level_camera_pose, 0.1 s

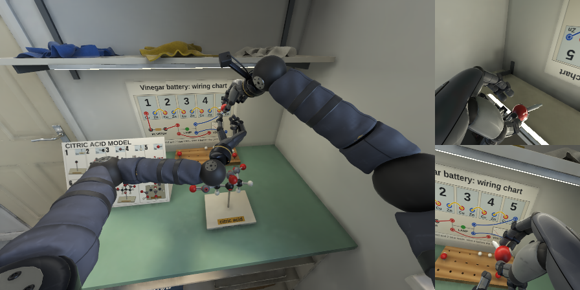R 31 172 523, -43 85 32, 11 -31 95, 23, tips 14 26 124, 23 64 125, 6 64 126, -10 41 58, -21 41 53. L 34 207 495, -16 -62 77, -83 -34 -44, 38, tips 15 -21 124, 24 -73 125, 6 -74 125, -10 -40 66, -22 -39 59. Base. Head 22 33. Camera 592, 0 55 84, 100 0 0
R508543381457585532511469595023t500500500i500500500m500500500r500500500l500500500 L509552374484438577417466456038t500500500i500500500m500500500r500500500l500500500 B500500500 E500500

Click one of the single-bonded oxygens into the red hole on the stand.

R508543381457585532511469595009t500508498i500498499m500495498r500501499l500500499 L509553373483451586413467464028t500495500i500505500m500505500 E499500
